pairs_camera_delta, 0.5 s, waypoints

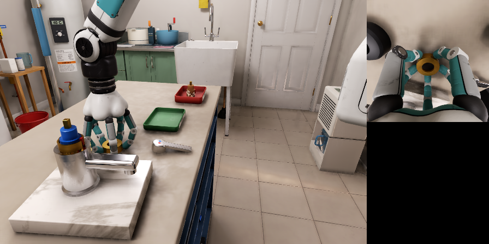R -187 60 621, 1 90 43, 85 22 -48, 50, tips 0 -32 146, 31 -10 147, 20 27 146, -20 27 147, -31 -10 147. Base. Camera 333, -1 -90 -43

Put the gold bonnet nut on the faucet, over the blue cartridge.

position x=+0 y=-33 z=-15 grip=-21 thumb thumb_x=+0 thumb_y=+28 thumb_z=-14 index index_x=-36 index_y=+12 index_z=-22 middle middle_x=-21 middle_y=-29 middle_z=-21 ring ring_x=+23 ring_y=-31 ring_z=-22 little little_x=+35 little_y=+11 little_z=-22 | base forward=+0 left=+0 turn_left=+0.0
